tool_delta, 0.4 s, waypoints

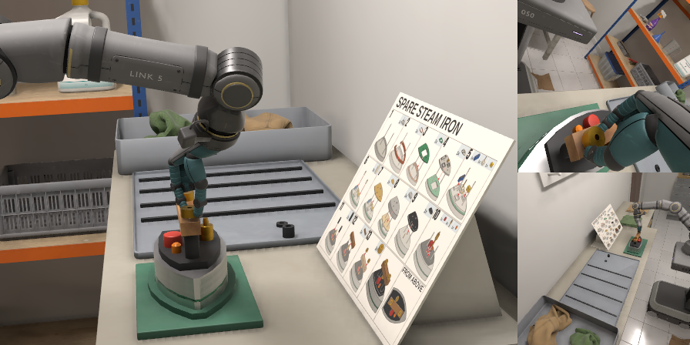R -109 316 1097, 0 100 0, -63 0 78, 10, tips 12 23 104, 13 55 105, 6 37 55. Base. Camera 467, -1 24 97, 100 4 0

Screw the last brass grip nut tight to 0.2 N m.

R501499500500500568490t502513497i502485495m500501498 B500500500
